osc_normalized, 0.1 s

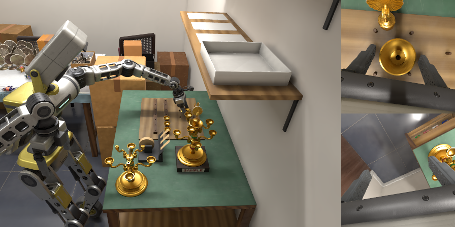R 280 -319 348, 0 0 -100, 0 100 0, 110. L 599 505 43, 42 4 -91, 9 -100 0, 82. Base. Camera 735 -818 966, -14 80 -58, 98 21 5

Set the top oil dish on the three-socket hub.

[0.000, 0.000, 0.000, 0.000, 0.000, 0.000, -1.00, 0.000, 0.000, 0.000, 0.006, 0.003, 0.000, 0.24, 0.000, 0.000, 0.000]
